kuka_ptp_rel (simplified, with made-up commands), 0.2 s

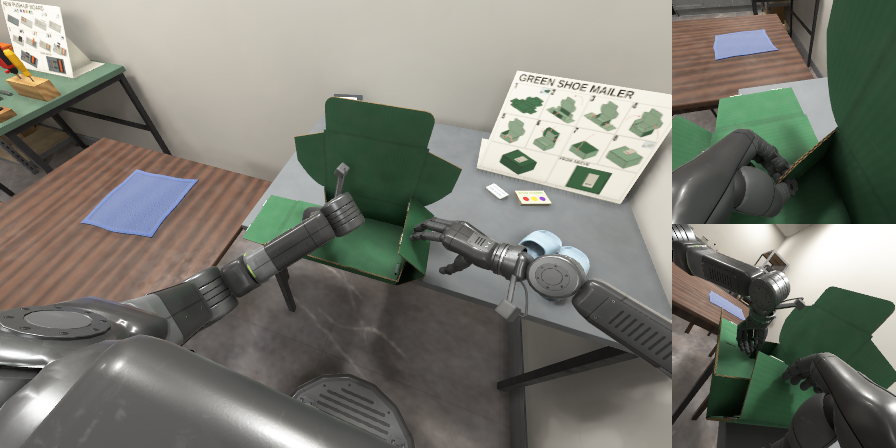R joints 53 50 -76 105 99 -19 -40, 442 -56 109, 19 44 -88, 34 81 48, 85, tips 15 -3 124, 21 97 126, 4 98 125, -13 97 121, -27 96 107. L joints 28 21 -40 99 -5 -105 141, 501 216 36, 53 -13 -84, 11 -97 22, 0, tips 20 -44 123, 20 -57 125, 5 -56 125, -12 -46 119, -28 -53 109. Torso joints 320. Base. Head 20 51. Camera 71 25 625, 57 22 -79, 35 -94 -1

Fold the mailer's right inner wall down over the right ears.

R: PTP_REL {A1 -0.87, A2 0.83, A3 -0.79, A4 3.96, A5 -23.20, A6 2.55, A7 23.92}
R: GRIP(84.6)
R: SET_middle({middle_x 0.0, middle_y -1.2, middle_z 0.4})
